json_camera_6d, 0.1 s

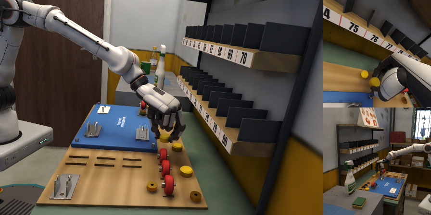R 16 97 813, 3 95 31, 95 7 -31, 30, tips 20 37 177, 35 87 178, 8 89 178, -14 58 81, -31 59 73. Base. Camera 423, 12 -94 -31
{"arm": {"position": [0.016, 0.097, 0.813], "rotation": [0.316, -0.307, 0.898, 0.948, 0.071, -0.309], "gripper": 0.030, "thumb": [0.020, 0.037, 0.177], "index": [0.035, 0.087, 0.178], "middle": [0.008, 0.089, 0.178], "ring": [-0.014, 0.058, 0.081], "little": [-0.031, 0.059, 0.073]}, "base": [0.000, 0.000, 0.000]}

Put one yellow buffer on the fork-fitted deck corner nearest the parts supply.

{"arm": {"position": [-0.006, 0.094, 0.815], "rotation": [0.315, -0.281, 0.906, 0.948, 0.143, -0.285], "gripper": 0.015, "thumb": [0.024, 0.072, 0.166], "index": [0.031, 0.070, 0.172], "middle": [0.008, 0.074, 0.171], "ring": [-0.014, 0.060, 0.079], "little": [-0.031, 0.060, 0.072]}, "base": [0.000, 0.000, 0.000]}
